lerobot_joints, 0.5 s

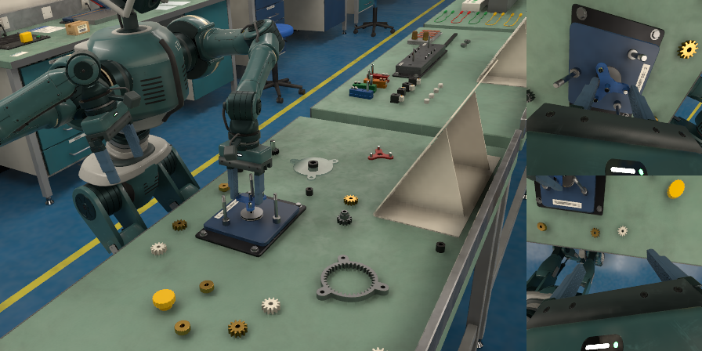R joints 134 96 -101 140 -73 102 28, 276 -328 193, 21 8 -98, 34 -94 0, 110. L joints 103 -13 -110 64 -67 70 -18, 450 -156 68, 1 -10 -99, -100 0 -1, 54. Torso joints 355. Base. Camera 1054 -1020 669, -48 75 -46, 86 51 -6
{"right_j1.pos": 134.4, "right_j2.pos": 96.1, "right_j3.pos": -101.5, "right_j4.pos": 140.4, "right_j5.pos": -72.6, "right_j6.pos": 102.5, "right_j7.pos": 27.6, "right_grip.pos": 100, "left_j1.pos": 102.8, "left_j2.pos": -13.4, "left_j3.pos": -109.5, "left_j4.pos": 63.8, "left_j5.pos": -67.0, "left_j6.pos": 70.4, "left_j7.pos": -18.3, "left_grip.pos": 49, "t1.pos": 355.3, "forward.pos": 0.0, "left.pos": 0.0, "turn_left.pos": 0.0}

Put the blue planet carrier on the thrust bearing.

{"right_j1.pos": 134.4, "right_j2.pos": 96.1, "right_j3.pos": -101.5, "right_j4.pos": 140.4, "right_j5.pos": -72.7, "right_j6.pos": 102.4, "right_j7.pos": 27.6, "right_grip.pos": 100, "left_j1.pos": 100.1, "left_j2.pos": -13.9, "left_j3.pos": -111.3, "left_j4.pos": 63.4, "left_j5.pos": -68.7, "left_j6.pos": 68.0, "left_j7.pos": -18.1, "left_grip.pos": 44, "t1.pos": 355.3, "forward.pos": -0.1, "left.pos": 0.2, "turn_left.pos": 0.0}
